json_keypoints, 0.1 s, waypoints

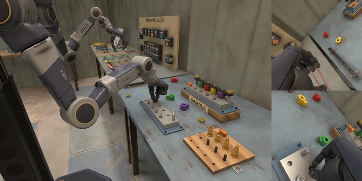R 518 -28 46, 0 0 -100, 88 47 0, 0, tips 16 36 124, 16 55 126, 6 45 63, -10 43 56, -22 42 51. L 439 347 251, 0 0 -100, -98 18 0, 39, tips 15 -20 124, 21 -75 125, 4 -74 125, -12 -75 122, -27 -77 109. Base. Camera 204 -688 425, 28 87 -41, 94 -33 -5
{"right": {"points": [518.2, -28.5, 165.5, 509.2, -32.9, 45.5, 526.9, -23.6, 45.5], "thumb": [15.7, 35.8, 124.1], "index": [16.3, 55.0, 125.8], "middle": [6.5, 44.8, 63.1], "ring": [-10.1, 42.6, 55.6], "little": [-21.8, 42.0, 51.1]}, "left": {"points": [438.7, 346.4, 370.6, 409.5, 352.0, 250.6, 467.9, 341.3, 250.6], "thumb": [14.6, -19.9, 124.4], "index": [20.9, -74.5, 125.0], "middle": [4.1, -74.0, 125.1], "ring": [-12.4, -75.1, 121.7], "little": [-27.3, -77.4, 109.4]}, "base": [0.0, 0.0, 0.000]}

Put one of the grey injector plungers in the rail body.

{"right": {"points": [517.0, -29.2, 166.0, 507.0, -34.1, 45.9, 528.4, -22.8, 46.1], "thumb": [16.3, 31.8, 124.2], "index": [16.2, 59.2, 125.7], "ring": [-10.3, 42.8, 55.3], "little": [-21.4, 42.0, 51.2]}, "left": {"points": [438.6, 347.0, 370.9, 409.0, 351.6, 250.9, 467.5, 341.6, 250.8], "thumb": [15.0, -20.2, 124.3], "index": [20.9, -74.6, 125.0], "middle": [4.1, -74.2, 125.1], "little": [-27.2, -77.8, 109.4]}, "base": [0.0, 0.1, 0.000]}
